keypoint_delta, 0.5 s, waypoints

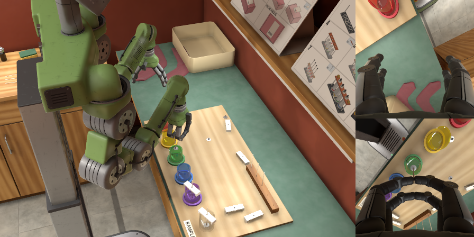R -11 1144 1228, 1 100 2, 46 -2 89, 0, tips 18 -8 130, 18 6 130, -18 5 129, -18 -6 129. L -151 1139 1611, 0 100 0, -97 0 22, 126, tips 18 74 147, 18 -74 146, -18 -74 147, -18 74 147. Base. Camera 1301, -1 65 76, 100 2 0

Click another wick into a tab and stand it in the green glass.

R500555498497501498501500506t500509495i501486491m500488492r500512492 L500500500500500500500500500t500500500i500500500m500500500r500500500 B500500500
